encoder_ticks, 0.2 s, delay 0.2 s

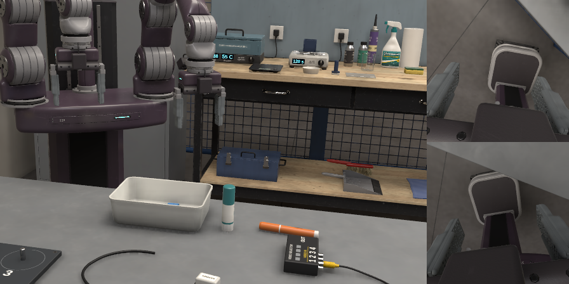R joints -23 2 9 116 0 54 23, 339 -75 213, 0 0 -100, 0 -100 0, 94. L joints 3 13 16 103 0 49 -3, 424 203 164, 0 0 -100, 0 -100 0, 94. Torso joints 685. Base. Camera 1645 -220 491, -90 34 -28, 35 94 3
1789,2065,2148,3364,2048,2663,2307,94,2081,2191,2227,3216,2048,2607,2015,94,685,0,0,2048

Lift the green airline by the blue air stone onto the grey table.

1789,2066,2148,3364,2048,2663,2307,94,2081,2191,2227,3216,2048,2607,2014,94,685,61,73,2049
